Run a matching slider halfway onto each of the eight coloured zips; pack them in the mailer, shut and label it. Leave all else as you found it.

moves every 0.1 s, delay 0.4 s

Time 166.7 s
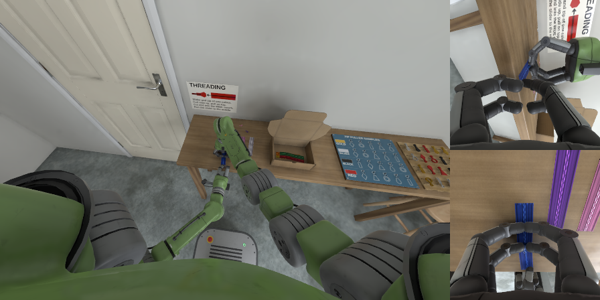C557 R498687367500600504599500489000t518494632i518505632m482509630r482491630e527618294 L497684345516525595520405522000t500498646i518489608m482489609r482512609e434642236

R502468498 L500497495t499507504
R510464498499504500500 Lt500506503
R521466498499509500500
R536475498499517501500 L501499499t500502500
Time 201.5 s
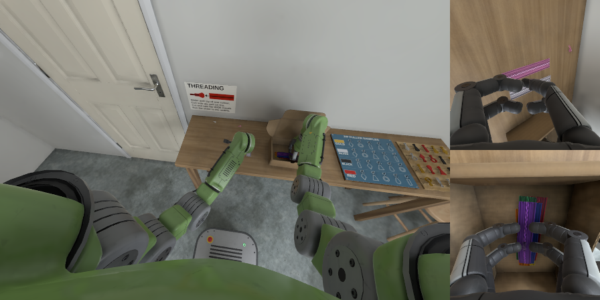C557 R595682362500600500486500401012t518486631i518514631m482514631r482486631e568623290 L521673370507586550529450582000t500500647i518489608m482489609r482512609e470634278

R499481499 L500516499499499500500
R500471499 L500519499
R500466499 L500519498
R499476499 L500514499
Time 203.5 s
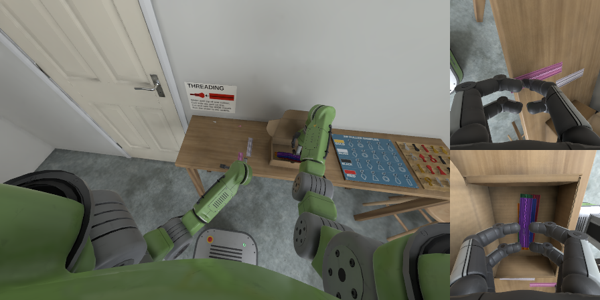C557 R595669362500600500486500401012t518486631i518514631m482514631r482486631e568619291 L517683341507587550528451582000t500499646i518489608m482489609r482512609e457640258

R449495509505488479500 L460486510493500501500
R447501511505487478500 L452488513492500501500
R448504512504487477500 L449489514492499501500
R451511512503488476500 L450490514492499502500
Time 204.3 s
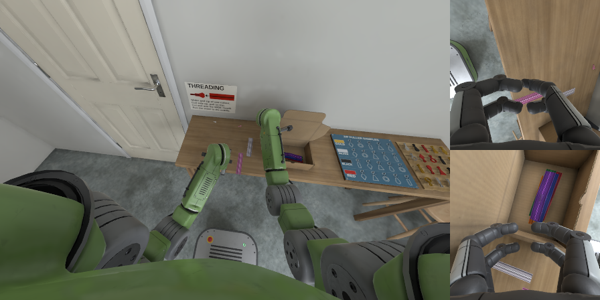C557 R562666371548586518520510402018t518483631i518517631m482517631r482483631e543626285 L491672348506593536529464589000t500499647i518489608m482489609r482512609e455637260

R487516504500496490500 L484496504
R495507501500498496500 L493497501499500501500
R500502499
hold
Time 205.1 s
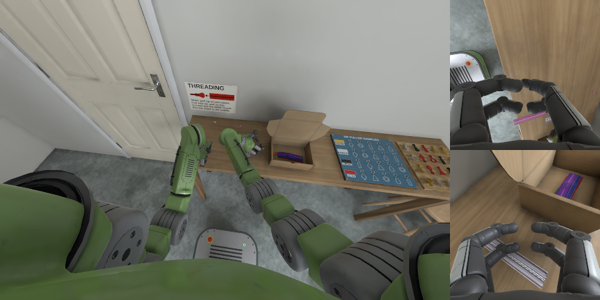C557 R547679377571564528537500407018t518483631i518517631m482517631r482483631e530626288 L472668353503597525529475592000t500499647i518489608m482489609r482512609e454633266

L502500500
hold
hold
hold
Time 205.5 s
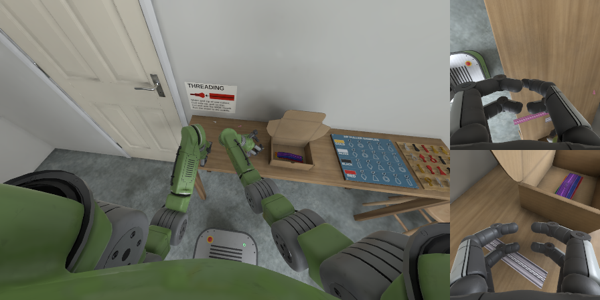C557 R547679377571564528537500407018t518483631i518517631m482517631r482483631e530625288 L472668353503597525529475592000t500499647i518489608m482489609r482512609e455633266

B502502500
B510508500
R500500500 B522516500
B533524500
B541530500
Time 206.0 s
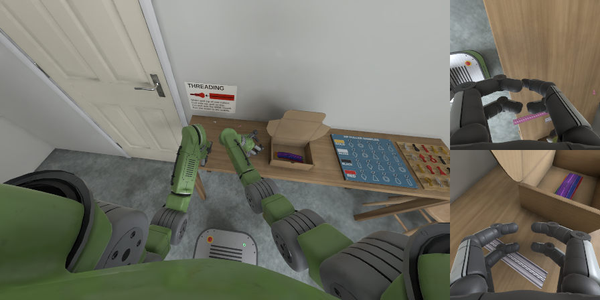C557 R547679377571564528537500407018t518483631i518517631m482517631r482483631e530625288 L472668354503597525529475592000t500499647i518489608m482489609r482512609e454633267

B546534500
B548535499
B547534499
B542531500
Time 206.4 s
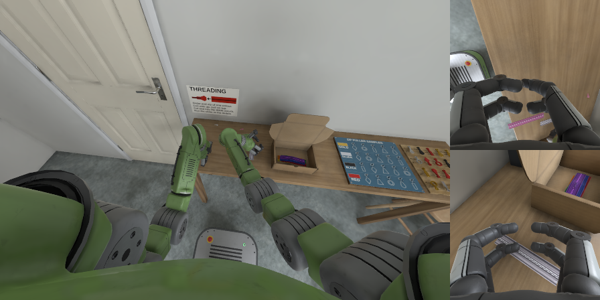C557 R546678378571564529537500407018t518483631i518517631m482517631r482483631e529625290 L472668354503597526529475592000t500499647i518489608m482489609r482512609e454633268

B534525500
B525518500
B514510500
hold
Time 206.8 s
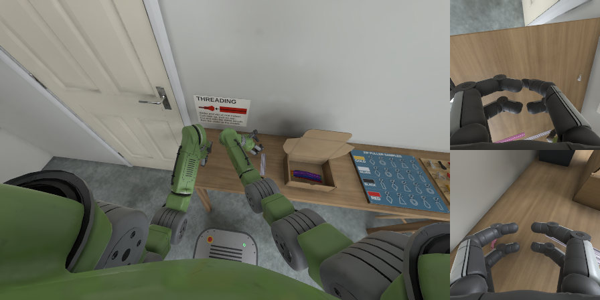C557 R547679376571564528537500407018t518483631i518517631m482517631r482483631e529625289 L473669353504597525529475592000t500499647i518489608m482489609r482512609e454633268

hold
hold
hold
hold
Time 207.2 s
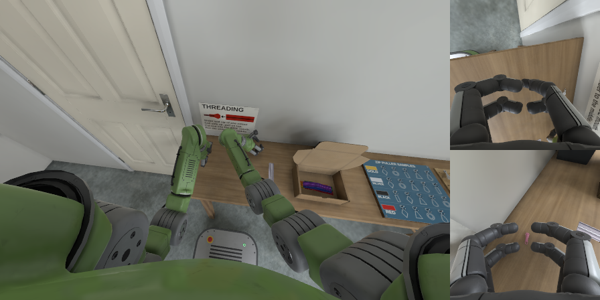C557 R548679375571564528537500407018t518483631i518517631m482517631r482483631e531626285 L473669352504597525529475592000t500499647i518489608m482489609r482512609e456633264

hold
hold
hold
hold
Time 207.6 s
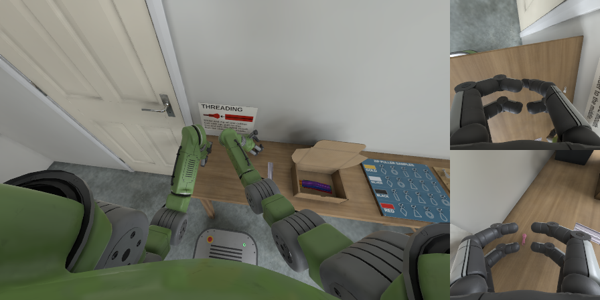C557 R547679377571564528537500407018t518483631i518517631m482517631r482483631e530625289 L472668354503597525529475592000t500499647i518489608m482489609r482512609e454633267

hold
R506504500
R511510501
R511509500
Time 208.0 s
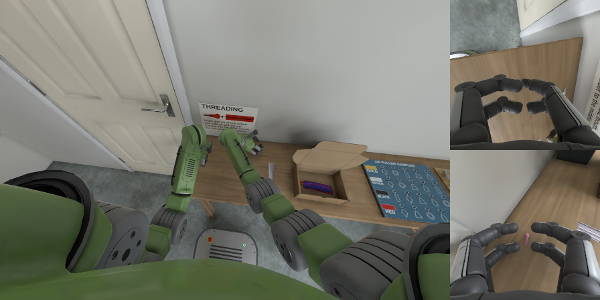C557 R547679377571564528537500407018t518483631i518517631m482517631r482483631e530625288 L473668353503597525529475592000t500499647i518489608m482489609r482512609e455633266

R508506500
R506504500
R505503500
hold
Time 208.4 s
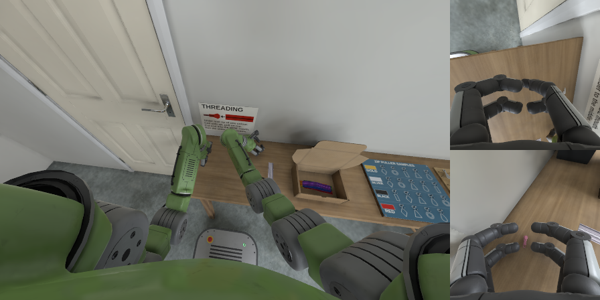C557 R550681377571564528537500407018t518483631i518517631m482517631r482483631e531626288 L473668354503597525529475592000t500499647i518489608m482489609r482512609e455633266

hold
Rt500504500i500497500m500498500r500503500
Rt500506500i500495500m500495500r500505500
Rt500506500i500495500
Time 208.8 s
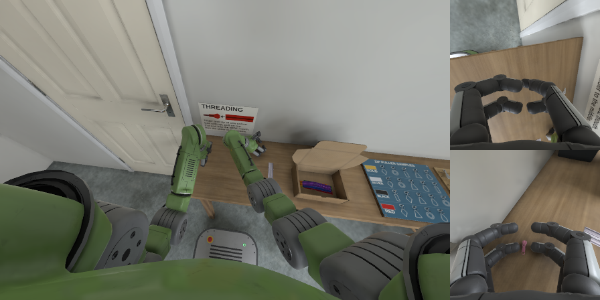C557 R552683378571564528537500407018t518483631i518517631m482516630r482483630e532626289 L472668354503597525529475592000t500499647i518489608m482489609r482512609e455633267

Rt500504500i500495500m500495500r500505500
Rt500503500i500495500m500495501r500505501
Rt500503500i500495500
Rt500504500i500495500m500495500r500505500
Rt500504500i500495500m500500499r500500499
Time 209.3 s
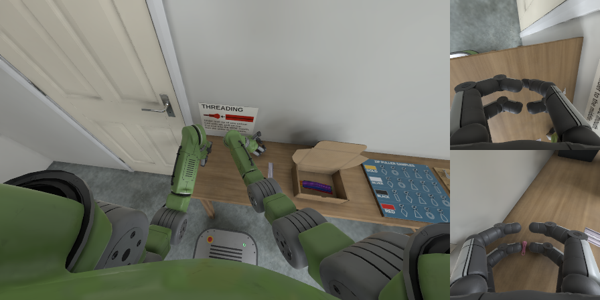C557 R552683378571564528537500407007t518489631i518512631m482512630r482488630e532626289 L472668354503597525529475592000t500499647i518489608m482489609r482512609e455633267

Rt500500499i500499499m500498499r500502499
Rt500502497i500495496m500493496r500507496
Rt500500498i500498497m500495498r500505498
Rt500505496i500491494m500489494r500511494
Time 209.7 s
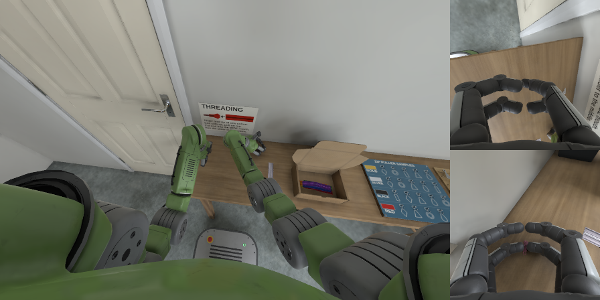C557 R552683378571564528537500407000t518493631i518507631m482510631r482490631e532626289 L473668354503597525529475592000t500499647i518489608m482489609r482512609e455633267

Rt500502499i500497498m500493497r500506497
Rt500501500i500499500m500496498r500504498
R500496498
R500492495
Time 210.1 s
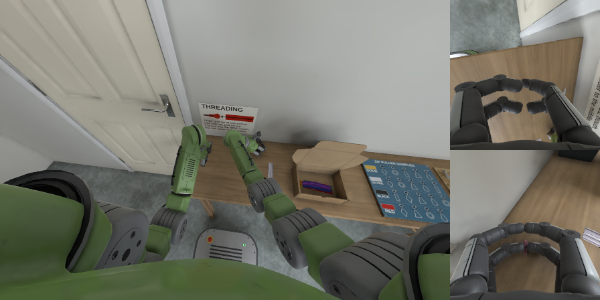C557 R552683378571564528537500407000t518493629i518505629m482510631r482491630e532626289 L472668354503597525529475592000t500499647i518489608m482489609r482512609e455633267

R499493486t500501499
R497496476
R497499474
R498501479
R498505488
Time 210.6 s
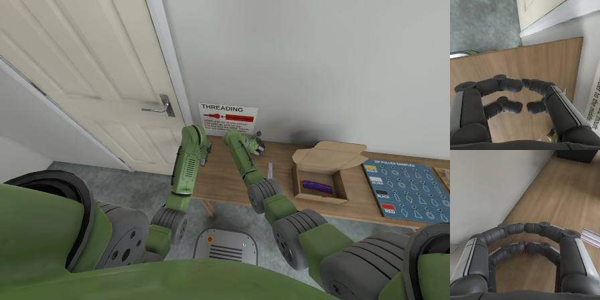C557 R552681376571564528537500407000t518493630i518506630m482510631r482491631e533628285 L472668353503597525529475592000t500499647i518489608m482489609r482512609e455633266

R500507495
R501505499
hold
Rt500498500i500502500m500498499r500501499
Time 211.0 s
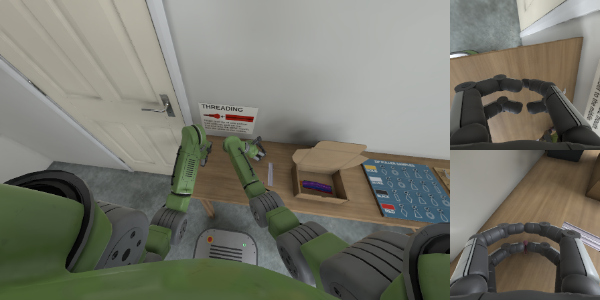C557 R550682367571564529537500407000t518493630i518506630m482510631r482491631e534632278 L472668354503597525529475592000t500499647i518489608m482489609r482512609e455633267

Rt500494501i500507501m500503500r500496500
Rt500491501i500510501m500507500r500493500
R500500499i500509501m500508501r500492501
Rm500508501r500493501
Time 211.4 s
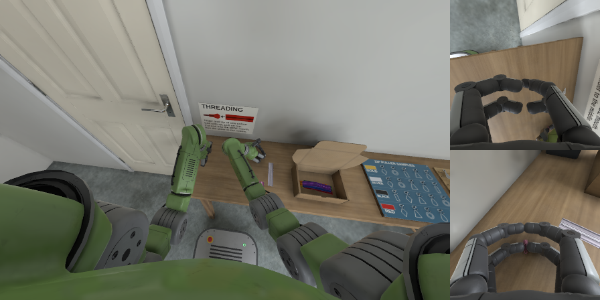C557 R551683367571564528537500407000t518492630i518506630m482510631r482491630e534632278 L473668354503597525529475592000t500499647i518489608m482489609r482512609e455633267

Rm500506501r500494501
hold
R500499499
R497496498
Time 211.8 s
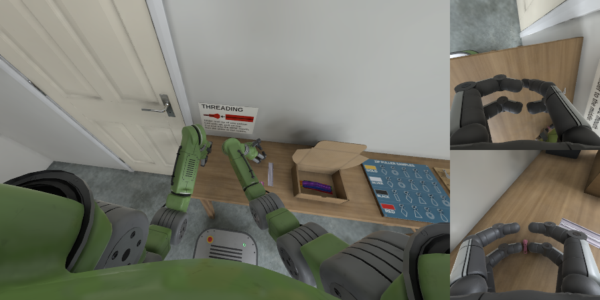C557 R550683367571564528537500407016t518484631i518515631m482515630r482485630e534632278 L472668354503597525529475592000t500499647i518489608m482489609r482512609e455633267

R494492497500500502500
R496492497497500507500m500499500r500501500
R501495498494500513500m500498500r500502500
R504496500493501518500
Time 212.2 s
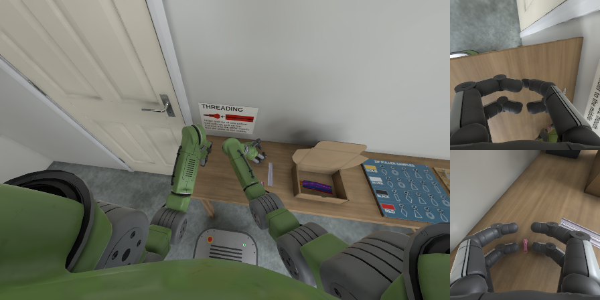C557 R550683367571564528537500407018t518483631i518517631m482519631r482481631e534632278 L472668354503597525529475592000t500499647i518489608m482489609r482512609e455633267

R505496502492500522500m500498500r500502500
R506497502491500523500
R507497502491500523500
R507497502491500523500
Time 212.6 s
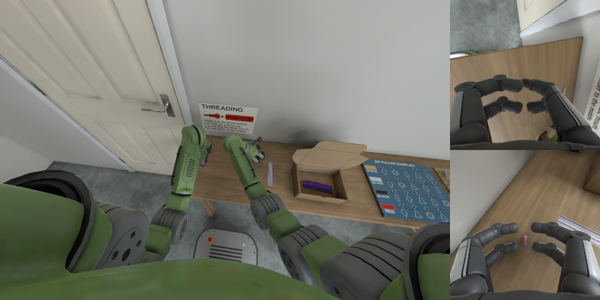C557 R549681366561575524537500407018t518483631i518517631m482518631r482482631e537631278 L473668354504597525529475592000t500499647i518489608m482489609r482512609e455633267

R507497502491500522500
R507497502492500520500
R506498501494500517500
R504498500496500512500
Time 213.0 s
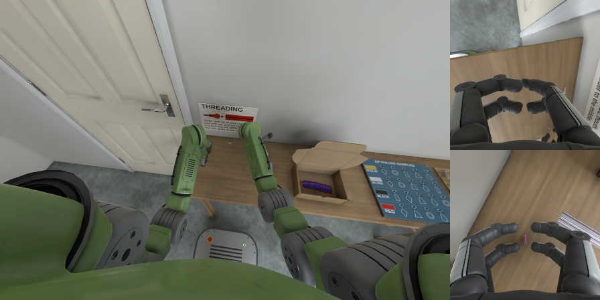C557 R550680367532594512537500407018t518483631i518517631m482517631r482483631e543628284 L472668354503597525529475592000t500499647i518489608m482489609r482512609e455633267

R502498499497500507500
hold
hold
hold
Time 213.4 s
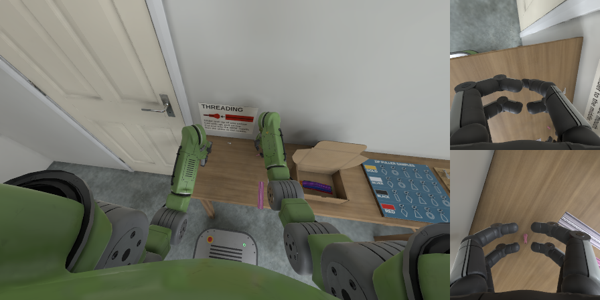C557 R552680367504600502537500407018t518483631i518517631m482517631r482483631e550624289 L472668353503597525529475592000t500499647i518489608m482489609r482512609e454633266

hold
hold
hold
R501500500
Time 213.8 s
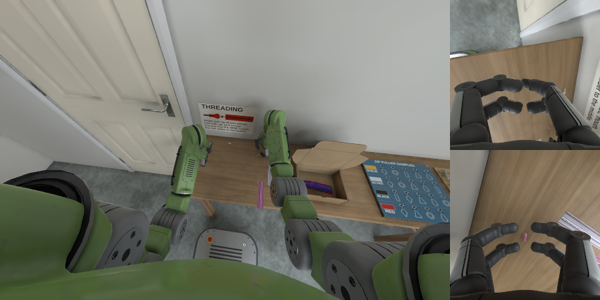C557 R552680367500600500537500407018t518483631i518517631m482517631r482483631e550623290 L472668353503597525529475592000t500499647i518489608m482489609r482512609e454633266

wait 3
R499507498500502501500
R499514497500503501500
R500513497501503500500
R500509498
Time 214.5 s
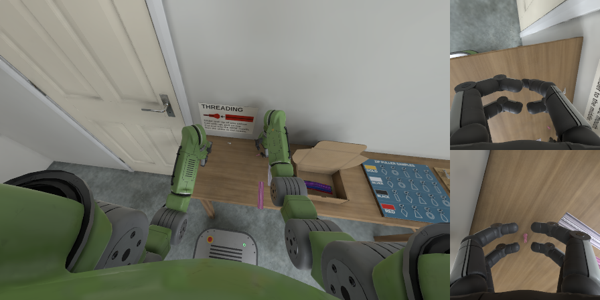C557 R553680368500600500537500407018t518483631i518517631m482517631r482483631e550623290 L472668353503597525529475592000t500499647i518489608m482489609r482512609e455633266

R499507498
R500505499
R500502499500500500500
R500500499
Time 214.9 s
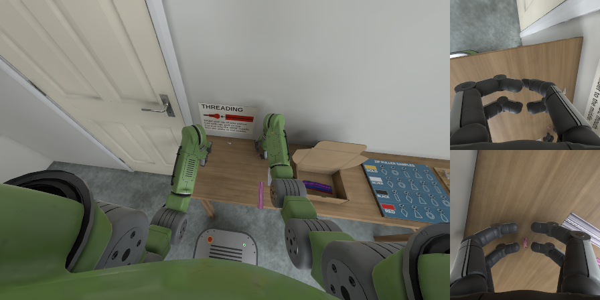C557 R552686367500600500533500406018t518483631i518517631m482517631r482483631e550625289 L472668353503597525529475592000t500499647i518489608m482489609r482512609e454633266

Rt500502500i500497500m500497500r500503500
Rt500505500i500495500m500495500r500505500
Ri500495500m500495500r500505500
Rt500504500i500494500m500495500r500505500
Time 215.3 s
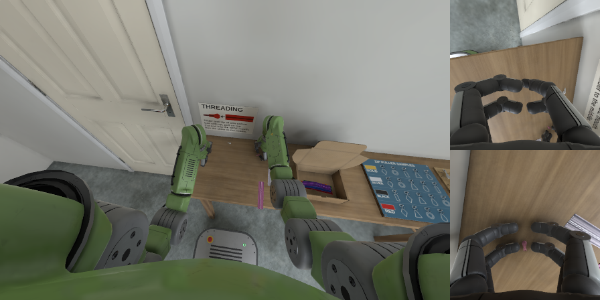C557 R552687367500600500533500406017t518483631i518516631m482516631r482484631e550625289 L472668353503597525529475592000t500499647i518489608m482489609r482512609e455633266

Rt500503500i500494500m500495500r500505500
Rt500504500i500494500m500495500r500505500
Rt500504500i500494500m500495500r500505500
Rt500504500m500500499r500500499
R500500499t500504499i500498499m500500499r500500499
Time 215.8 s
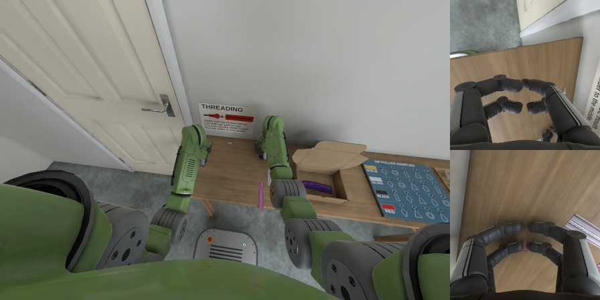C557 R552687367500600500533500406006t518488631i518511631m482511631r482489631e550625289 L472668353503597525529475592000t500499647i518489608m482489609r482512609e455633266

Rt500501498i500496497m500495497r500505497
hold
hold
hold
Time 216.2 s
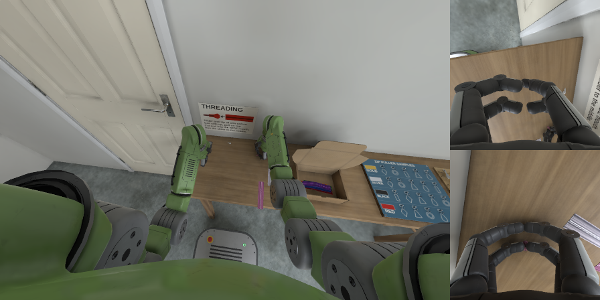C557 R552687367500600500533500406000t518492631i518506632m482509631r482491631e550625289 L472668353503597525529475592000t500499647i518489608m482489609r482512609e455633266

R500492499
R497485498500498500500
R484485494500489500500
R469490488500478500500
R457494484501469499500
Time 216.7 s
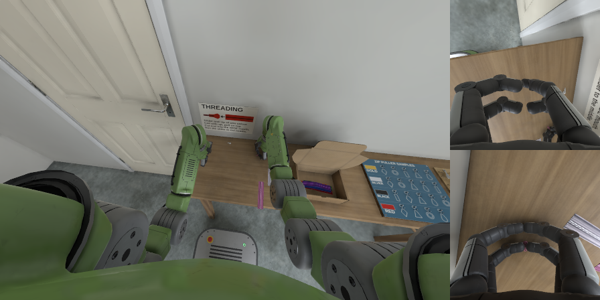C557 R552686367500600500533500406000t518492630i518505630m482509631r482491631e550625289 L472668353503597525529475592000t500499647i518489608m482489609r482512609e455633266

R450496481501464499500
R448498481501463500500
R449498482501463500500
R454498483501466499500
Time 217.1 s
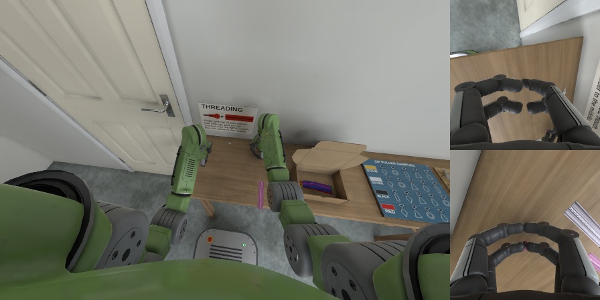C557 R540681363500600501560501420000t518492630i518505630m482509631r482491631e546626285 L472668353503597525529475592000t500499647i518489608m482489609r482512609e454633266

R459498485501470500500
R471499488500479500500
R483499493500487500500
R492500496
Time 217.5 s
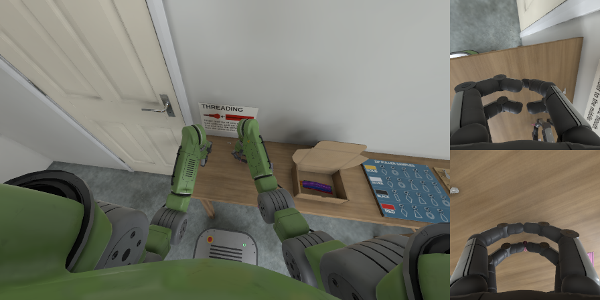C557 R518680355501600503593500463000t518492630i518505630m482509631r482491631e538627279 L472668354503597525529475592000t500499647i518489608m482489609r482512609e455633267

hold
hold
hold
hold
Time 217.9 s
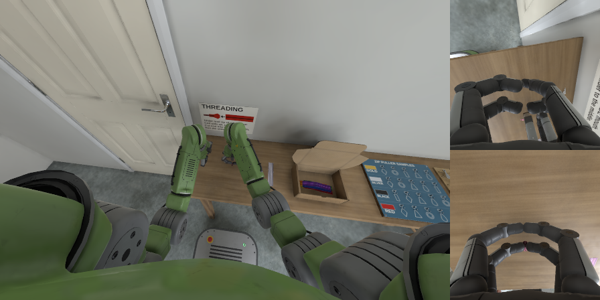C557 R509680352501600504599500485000t518492630i518505630m482509631r482491631e535627278 L473668354503597525529475592000t500499647i518489608m482489609r482512609e455633267

hold
B495495500
B486487500
B477477500
B469469500
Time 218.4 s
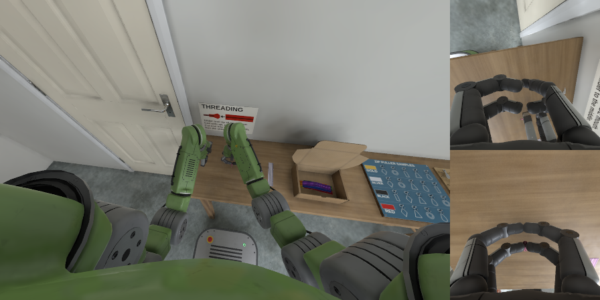C557 R509680352500600503599500485000t518492630i518505630m482509631r482491631e535627278 L472668354503597525529475592000t500499647i518489608m482489609r482512609e455633267

Ri500498499 B462463500
B457459500
B456457500
B457459500
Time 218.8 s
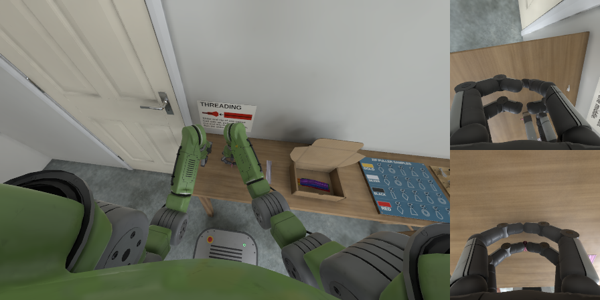C557 R510681350501600503599500485000t518492630i518505630m482509631r482491631e539627273 L474669352504597525529475592000t500499647i518489608m482489609r482512609e458633262

B460462499
B466467499
B473473500
B481481500
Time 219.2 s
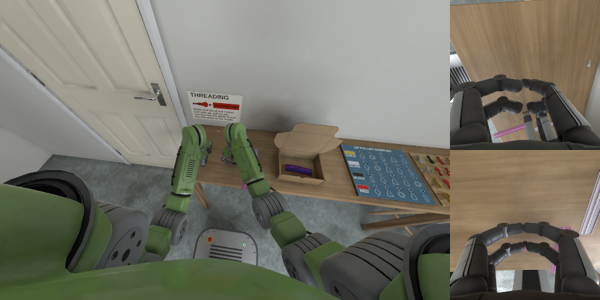C557 R509680352500600504599500485000t518492630i518505630m482509631r482491631e535627278 L472668354503597525529475592000t500499647i518489608m482489609r482512609e454633267

B490490500
hold
hold
hold
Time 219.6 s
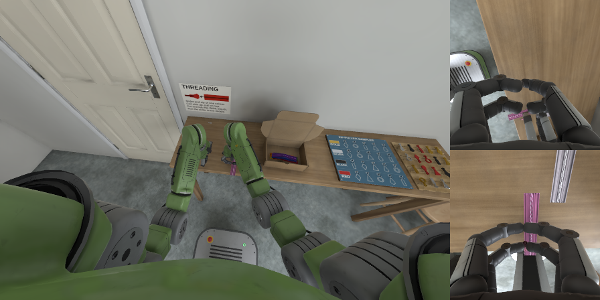C557 R508680353500600504599501485000t518492630i518505630m482509631r482491631e535627279 L472668354503597526529475592000t500499647i518489608m482489609r482512609e454633267

hold
hold
hold
hold
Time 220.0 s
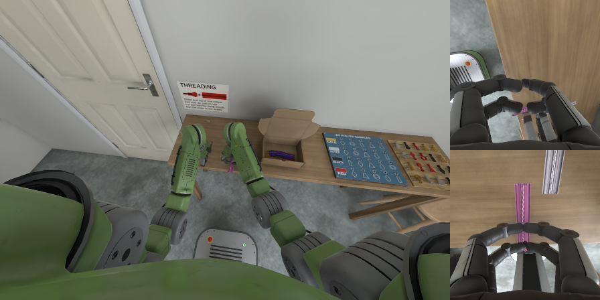C557 R509680352500600503599500485000t518492630i518505630m482509631r482491631e535627278 L473668354503597525529475592000t500499647i518489608m482489609r482512609e455633267

hold
hold
hold
hold
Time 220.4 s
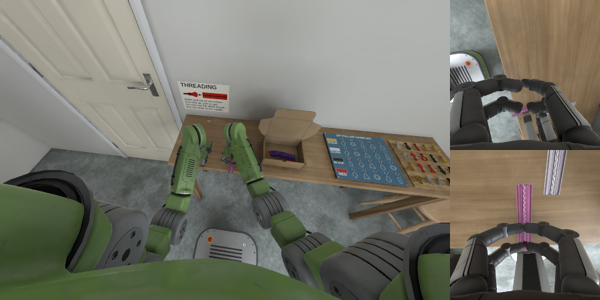C557 R509680352500600504599500485000t518492630i518505630m482509631r482491631e535627278 L472668354503597525529475592000t500499647i518489608m482489609r482512609e454633267

L502499497501500500500
L507502490506500499500
L512505482513501498500
L519509472520501497500
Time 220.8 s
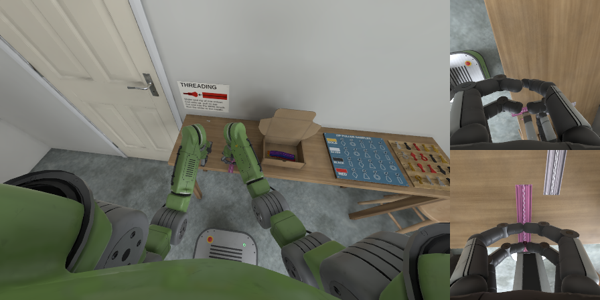C557 R509680352500600503599500485000t518492630i518505630m482509631r482491631e535627277 L473668353503597525529475592000t500499647i518489608m482489609r482512609e455633266

L526512463526501496500
L530513459530501495500
R500499497 L531513458531501495500
R498500491 L529513460530501495500
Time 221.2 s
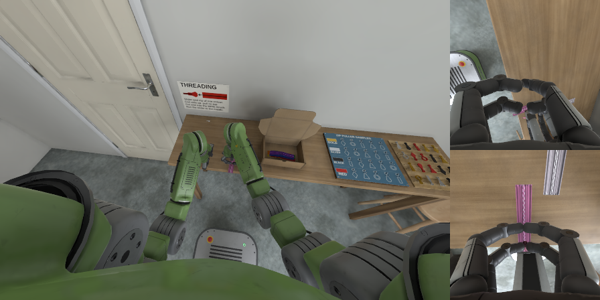C557 R509680352500600503599500485000t518492630i518505630m482509631r482491631e535627277 L476670349505592538529462588000t500499647i518489608m482489609r482512609e451638250

R495501483500499500500 L529514462528502495500
R494505478 L528514465527503495500
R495510476 L527511468526502495500
R498513479 L522507474520501496500
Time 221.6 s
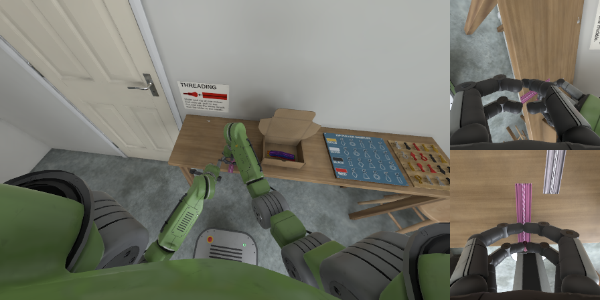C557 R509680351500600503599500485000t518492630i518505630m482509631r482491631e535628277 L489675333510568573526428564000t500500647i518489608m482489609r482512609e427636231

R499511486 L514504483513501497500
R500508492 L507502491506501499500
R500506496 L503500497502500500500
R500504499 L500500499
